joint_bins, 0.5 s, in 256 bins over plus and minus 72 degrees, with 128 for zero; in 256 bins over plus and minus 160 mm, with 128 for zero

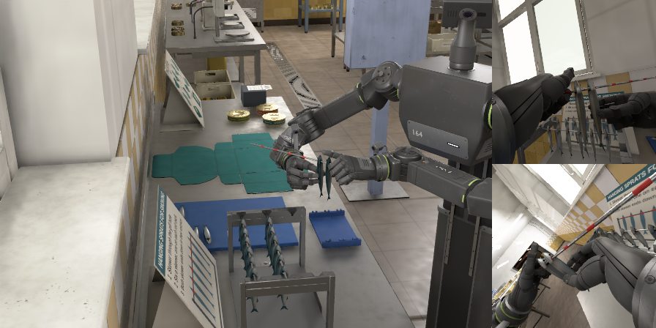R joints 32 49 -41 109 123 -27 31, 495 -63 274, -22 98 2, 97 22 -9, 13, tips 13 26 104, 20 52 105, 5 52 104, -9 36 47, -18 36 43. L joints 68 36 -88 129 -18 -69 118, 508 -28 286, 60 -60 -54, -73 -13 -67, 0, tips 45 -84 66, 19 -39 47, 4 -37 44, -11 -35 39, -24 -37 42. Torso joints 826. Base. Camera 1448 952 890, -54 -75 -39, -80 59 -2

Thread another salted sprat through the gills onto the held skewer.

128 128 128 128 128 128 128 1 127 123 129 129 130 129 128 129 128 128 128 128 128 128 128 128 128 128 128 128 128 128 0 128 128 128 128 128 128 128 128 128 128 128 128 128 129 127 128 128 128 128
